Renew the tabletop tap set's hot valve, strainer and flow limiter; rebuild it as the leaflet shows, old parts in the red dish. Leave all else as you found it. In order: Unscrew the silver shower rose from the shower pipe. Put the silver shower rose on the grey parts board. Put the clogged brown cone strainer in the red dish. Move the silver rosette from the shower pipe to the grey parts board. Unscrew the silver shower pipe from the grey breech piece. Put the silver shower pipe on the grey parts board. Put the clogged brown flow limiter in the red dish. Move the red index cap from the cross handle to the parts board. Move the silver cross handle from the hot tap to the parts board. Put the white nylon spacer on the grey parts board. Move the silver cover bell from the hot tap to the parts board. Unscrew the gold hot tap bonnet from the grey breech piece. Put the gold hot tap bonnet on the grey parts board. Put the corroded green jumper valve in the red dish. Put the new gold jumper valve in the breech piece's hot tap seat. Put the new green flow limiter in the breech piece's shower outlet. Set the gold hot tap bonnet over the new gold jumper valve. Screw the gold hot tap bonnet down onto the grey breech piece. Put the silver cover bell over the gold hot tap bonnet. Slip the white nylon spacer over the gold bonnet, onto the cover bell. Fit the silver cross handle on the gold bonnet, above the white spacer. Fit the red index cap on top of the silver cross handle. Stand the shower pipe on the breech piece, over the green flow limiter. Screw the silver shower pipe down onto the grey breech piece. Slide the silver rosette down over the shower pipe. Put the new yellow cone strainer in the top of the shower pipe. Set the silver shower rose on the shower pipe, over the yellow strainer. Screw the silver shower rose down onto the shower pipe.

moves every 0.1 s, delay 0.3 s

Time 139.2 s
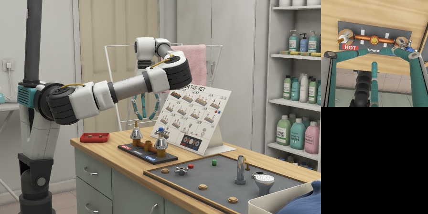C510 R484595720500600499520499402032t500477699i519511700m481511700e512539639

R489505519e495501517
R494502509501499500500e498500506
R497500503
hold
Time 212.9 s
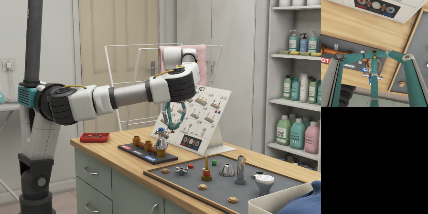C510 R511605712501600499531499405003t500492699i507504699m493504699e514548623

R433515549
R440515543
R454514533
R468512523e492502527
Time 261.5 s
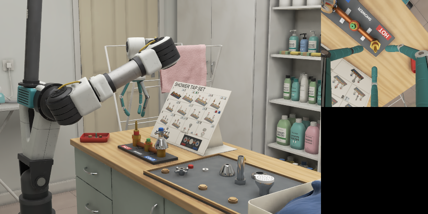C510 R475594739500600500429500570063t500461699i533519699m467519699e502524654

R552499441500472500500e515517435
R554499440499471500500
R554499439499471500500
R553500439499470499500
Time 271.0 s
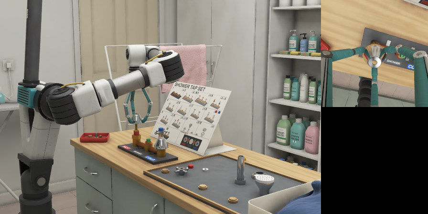C510 R474604740500600500532500405050t500469699i527516699m472516699e507537658

R499516500
R498517500
R498520500e502509501
R498521500e502509501
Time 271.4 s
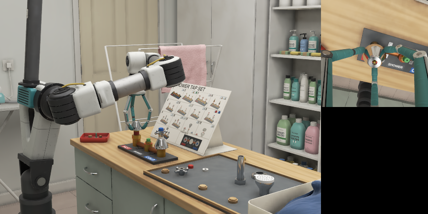C510 R474611740500600500532500405050t500469699i527516699m472516699e508541658

R499518500e502508500
R499513500e502506499
hold
R498502500
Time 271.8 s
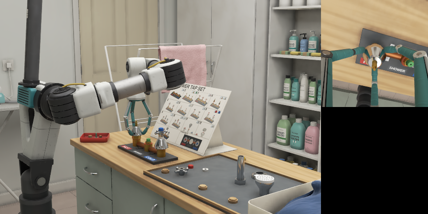C510 R474618740500600500532500405050t500469699i527516699m472516699e508543658

hold
hold
Rt500504499i493496498m507496498
Rt500499500i500500501m500500501
Ri501500500m499500500
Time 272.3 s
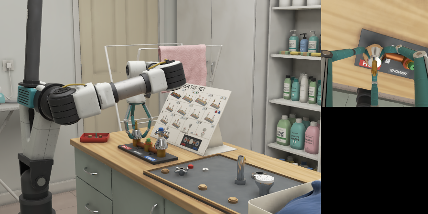C510 R474620740500600500532500405051t500468699i527516699m472516699e509545658

Rt500499500i501501500m499501500
Rt500498500i501501499m498501499
Rt500497500i502501500m498501500
Rt500493500i506503500m494503500
Ri506503500
Rt500496501
Rt500498501i502501500
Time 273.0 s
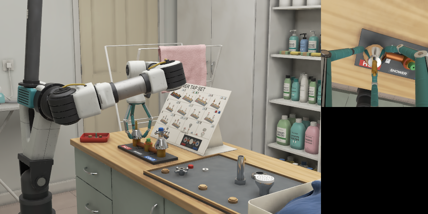C510 R474620740500600500532500405057t500465699i530517699m469518699e509545658

R499497500
R499490500
R499478500
R499460501
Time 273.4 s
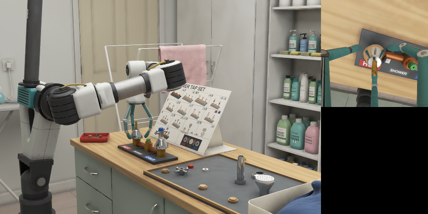C510 R474620740500600500532500405069t500459700i535520699m465521699e509545658

R499445501
R498434500
R499434498t500505500i496498500m503498500
R503444493t500510500i491495500m508495500
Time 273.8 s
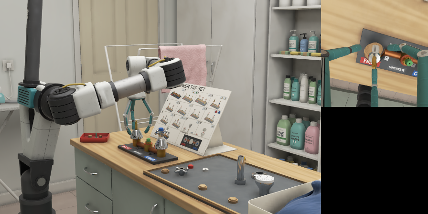C510 R474613740500600501532501405069t500459700i535520699m465521699e508542658

R510460484t500512500i490494500m510494500
R522477471t500513500i490494500m510494500
R533489457t500506500i496498500m509495500e512500453
R543495445499501500500t500505500i496498500m504498500
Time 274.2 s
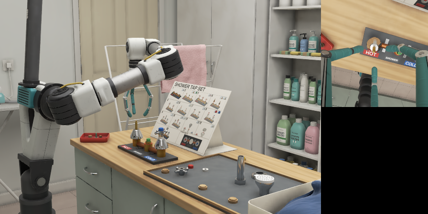C510 R475594739500600501532501405056t500466700i530517699m470517699e506534657

R548497437
R551499433t500513496i485491495m512493496
R552502431499501500500t500501500i498499500m501499500
R553507431t500497501e503519426
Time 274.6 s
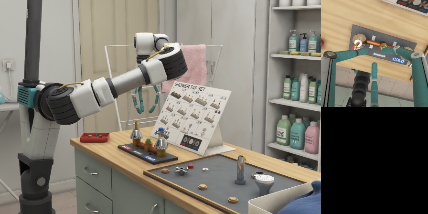C510 R485590726500600500532500405036t500476700i522513699m479512699e509533644

R553514431499502499500e499521427
R553521431e495524427
R553526431e492528431
R553529430500501500500e488530433
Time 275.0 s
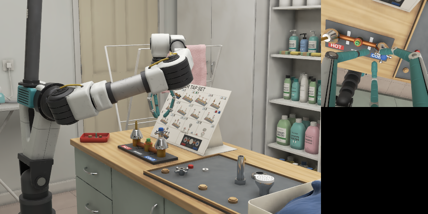C510 R500591707500600500531501405029t500479699i518510699m482510699e512538621

R553530430500501500500e484528437
R553531430
R551531433499502499500
R547531438
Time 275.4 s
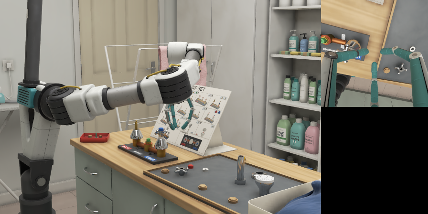C510 R517598686500600500530500405032t500477700i519511699m480511699e509545599

R540531447
R530530459
R519529473
R510526485
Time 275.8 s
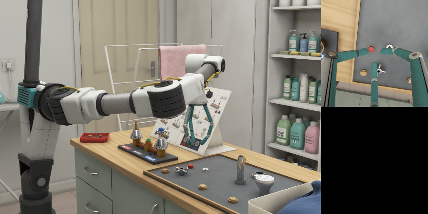C510 R535610662500600500528500404032t500477700i519511699m480511699e504553582

R503520494
R500512498
hold
hold
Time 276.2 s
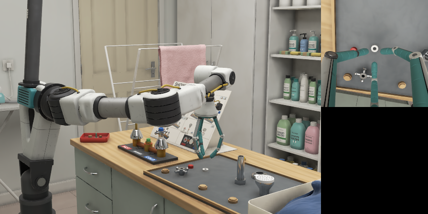C510 R542619653500600500528500404032t500477700i519511699m480511699e500558576

hold
hold
R499502502
R498506503
R498510503
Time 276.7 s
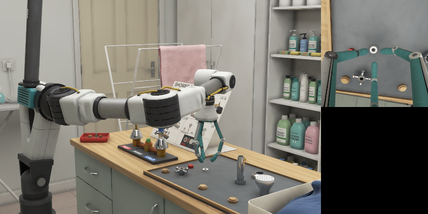C510 R542622653500600500528500404032t500477700i519511699m480511699e500559575

R498513502
R499517501
R499521501t500503500i498499500m502499500
R499519500t500506500i496498500m503498500
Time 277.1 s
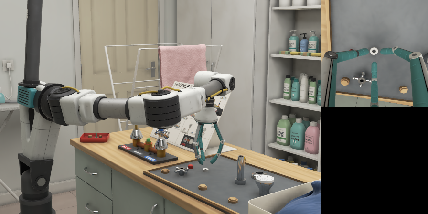C510 R542624653500600500528499404032t500477700i519511699m480511699e500559575

R499514500m503498500e499501498
R498507500t500506500i496498500m503498501
Rt500505500i496497500m503498501
Rt500505500m504498500
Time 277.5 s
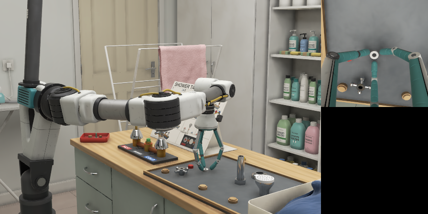C510 R542630654500600500528500404026t500482700i517510699m482510699e500561575

Rt500501500i500499500m505497500
Rt500506497i493496497m508495497
Rt500512495i485491494m515491494
Rt500517493i478488491m521488491
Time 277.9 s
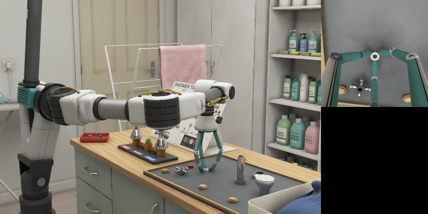C510 R542631654500600500528500404019t500486700i514508700m485509700e500560575

hold
R499499500t500515495
R499496500i480492492
R499491500
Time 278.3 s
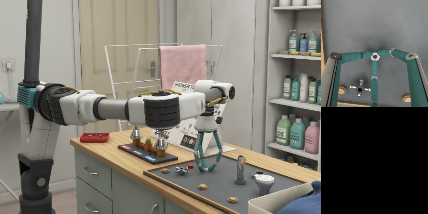C510 R542631654500600500528500404015t500489698i512506699m486508699e500560575

R498482500
R497473501
R494467506t500513496i480492492m521487491
R489465513
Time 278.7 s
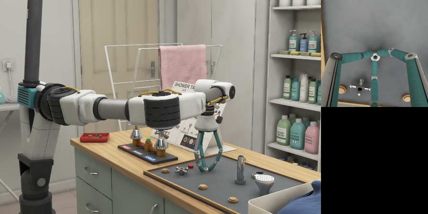C510 R542630653500600500528500404014t500490698i512506699m485509700e500560575

R479464526
R468463539
R457463552i481492492m523489490e516481532
R450463561
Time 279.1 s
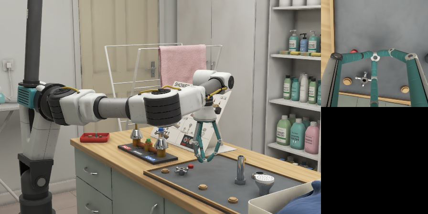C510 R541621656500600500528500404015t500490698i511507698m484508700e501558576

R446464566
R444464568
R443463569e515474559
R443464569t500511496m525490491e511471563
